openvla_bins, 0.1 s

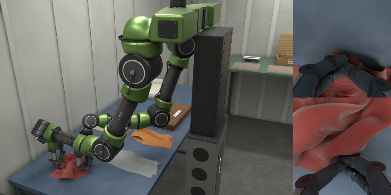R -300 344 1324, 2 92 39, 48 -35 80, 0, tips 0 -1 143, 12 2 146, -12 2 145. L -444 328 1369, 0 93 37, 39 -34 86, 0, tips 0 3 143, 12 0 145, -12 -1 145. Base. Camera 1690, -1 -93 -38

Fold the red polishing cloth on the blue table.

129 129 128 128 128 128 0 128 128 128 128 128 128 128 128 128 126 128 127 128 128 128 0 128 128 128 128 128 128 128 128 128 128 128 128
